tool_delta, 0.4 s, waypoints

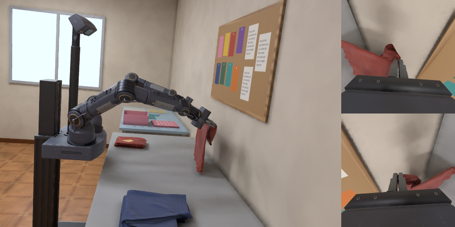R 268 299 1559, 81 41 41, -44 90 -4, 4. L 224 299 2009, 88 41 -24, 43 -90 4, 3. Base. Camera 642, 2 16 99, 100 -10 0

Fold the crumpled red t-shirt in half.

R490569474489503504496 L491430475511503496497 B500500500
